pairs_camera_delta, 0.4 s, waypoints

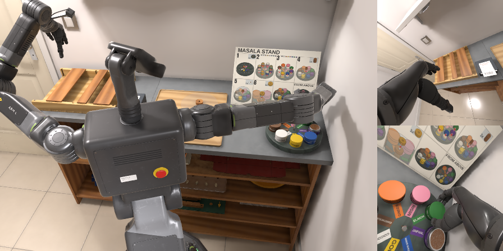R 567 -45 1500, 0 79 61, 25 -59 76, 44, tips 16 16 124, 24 75 125, 6 75 125, -10 43 56, -22 42 51. L -508 -314 1282, 4 75 66, 18 65 -74, 96, tips 15 12 123, 21 -106 124, 4 -106 125, -13 -107 122, -28 -104 102. Base. Camera 1053, -5 -75 -66

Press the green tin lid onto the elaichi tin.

R: position x=-1 y=-2 z=-2 rotation rx=+0.1 ry=+0.1 rz=+0.0 grip=-15 thumb thumb_x=+4 thumb_y=+43 thumb_z=-15 index index_x=-2 index_y=-23 index_z=-5 middle middle_x=+0 middle_y=-19 middle_z=-6 ring ring_x=+0 ring_y=+0 ring_z=+0 little little_x=+0 little_y=+0 little_z=+0 | L: position x=-2 y=+1 z=+0 rotation rx=+0.0 ry=+0.0 rz=-0.1 | base forward=+0 left=+0 turn_left=+0.0
